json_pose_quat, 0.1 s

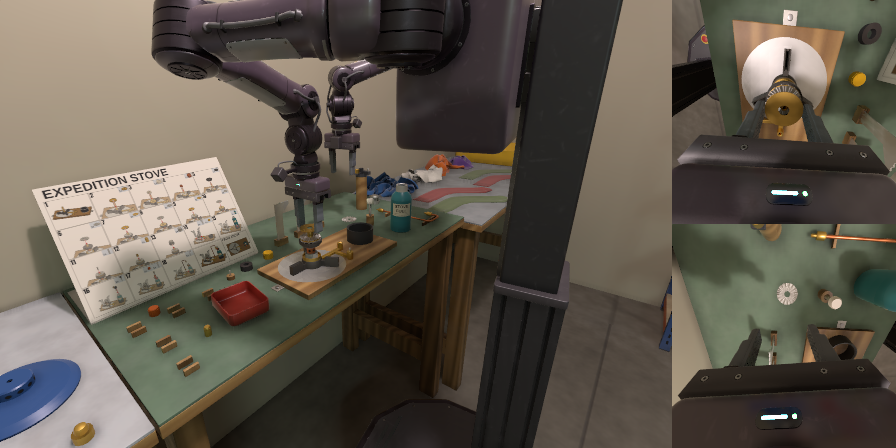R 487 -295 182, 0 0 -100, -100 2 0, 62. L 375 48 126, 0 0 -100, 99 -16 0, 51. Base. Camera -113 674 434, 51 -78 -36, -84 -54 -4
{"right": {"position": [0.487, -0.295, 0.182], "rotation": [0.002, -0.700, 0.714, -0.001], "gripper": 0.062}, "left": {"position": [0.375, 0.048, 0.126], "rotation": [0.002, -0.763, -0.647, 0.000], "gripper": 0.051}, "base": [0.000, 0.000, 0.000]}

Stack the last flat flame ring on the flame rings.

{"right": {"position": [0.487, -0.296, 0.182]}, "left": {"position": [0.376, 0.047, 0.126], "rotation": [0.002, -0.763, -0.646, -0.001], "gripper": 0.041}, "base": [0.000, 0.000, -0.001]}
